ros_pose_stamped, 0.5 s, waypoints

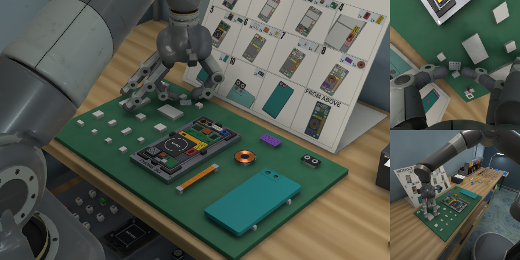R 620 366 21, -2 1 -100, -85 52 2, 24, tips 0 -25 158, 30 122 160, 0 22 160, -30 124 157. Base. Camera -72 -533 692, 52 65 -55, 77 -63 -2
pose: {position: {x: 0.6197, y: 0.3659, z: 0.0207}, orientation: {x: 0.488, y: -0.873, z: -0.009, w: 0.007}}
gripper: {position: 0.0241}
thumb: {thumb_x: 0.0000, thumb_y: -0.0251, thumb_z: 0.1578}
index: {index_x: 0.0303, index_y: 0.1217, index_z: 0.1597}
middle: {middle_x: 0.0000, middle_y: 0.0223, middle_z: 0.1601}
ring: {ring_x: -0.0303, ring_y: 0.1245, ring_z: 0.1570}
base: {forward: 0.0000, left: 0.0000, turn_left: 0.000}

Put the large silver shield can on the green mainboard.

pose: {position: {x: 0.6199, y: 0.3663, z: 0.0169}, orientation: {x: 0.485, y: -0.874, z: -0.009, w: 0.005}}
gripper: {position: 0.0149}
thumb: {thumb_x: 0.0000, thumb_y: -0.0201, thumb_z: 0.1578}
index: {index_x: 0.0303, index_y: 0.1256, index_z: 0.1558}
middle: {middle_x: 0.0000, middle_y: 0.0173, middle_z: 0.1601}
ring: {ring_x: -0.0303, ring_y: 0.1242, ring_z: 0.1571}
base: {forward: -0.0002, left: 0.0000, turn_left: 0.000}
